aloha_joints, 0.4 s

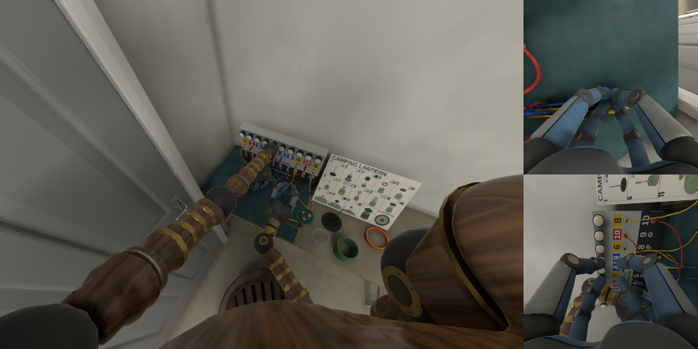R joints 0 -28 -25 113 -103 -59 -42, 511 -223 215, 81 -59 0, 42 57 -71, 36, tips 0 -27 179, 28 0 179, 0 28 179, -28 0 179. L joints -25 47 -27 34 11 -98 21, 662 -75 27, -16 33 -93, -92 29 26, 7, tips 0 11 180, 12 0 181, -2 -16 178, -12 -1 180. Torso joints 511. Base. Head -10 54. Camera 105 -15 946, 57 -11 -81, -18 -98 0
[-0.435, 0.821, -0.469, 0.596, 0.189, -1.717, 0.360, 0.03, 0.000, 0.011, 0.180, 0.012, 0.000, 0.181, -0.002, -0.016, 0.178, -0.012, -0.001, 0.180, 0.007, -0.483, -0.442, 1.969, -1.796, -1.032, -0.735, 0.18, 0.000, -0.027, 0.179, 0.028, 0.000, 0.179, 0.000, 0.028, 0.179, -0.028, 0.000, 0.179, 0.511, 0.000, 0.000, 0.000, -0.183, 0.948]

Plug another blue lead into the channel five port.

[-0.436, 0.822, -0.469, 0.587, 0.189, -1.713, 0.359, 0.00, 0.000, 0.006, 0.177, 0.005, 0.000, 0.177, 0.000, -0.013, 0.177, -0.006, 0.000, 0.177, 0.007, -0.482, -0.442, 1.970, -1.795, -1.032, -0.735, 0.18, 0.000, -0.028, 0.179, 0.028, 0.000, 0.179, 0.000, 0.027, 0.179, -0.028, 0.000, 0.179, 0.511, 0.000, 0.000, 0.000, -0.182, 0.947]
